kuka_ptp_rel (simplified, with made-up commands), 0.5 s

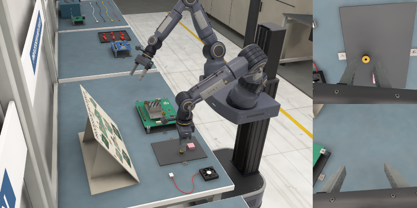R joints 0 24 -11 112 44 9 103, 544 -236 116, 60 22 -77, 34 -94 0, 78. L joints 33 38 22 85 -39 59 -7, 506 378 55, 1 0 -100, -21 -98 0, 34. Torso joints 524. Base. Camera 957 1341 908, -28 -81 -52, -95 32 0

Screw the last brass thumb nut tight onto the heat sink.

L: PTP_REL {A1 -0.16, A2 0.63, A3 -0.29, A4 0.12, A5 -0.33, A6 -0.68, A7 0.39}
